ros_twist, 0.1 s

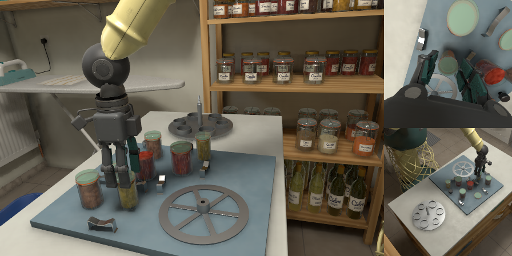R 810 -31 105, 1 0 -100, -9 -100 0, 53. Base. Camera 614 481 410, 7 -93 -37, -100 -6 -6

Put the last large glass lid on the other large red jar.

twist: {linear: {x: 0.001, y: -0.007, z: 0.064}, angular: {x: 0.00, y: 0.00, z: 0.00}}
gripper: {position: 0.053}
cmd_vel: {linear: {x: 0.000, y: 0.000}, angular: {z: 0.00}}
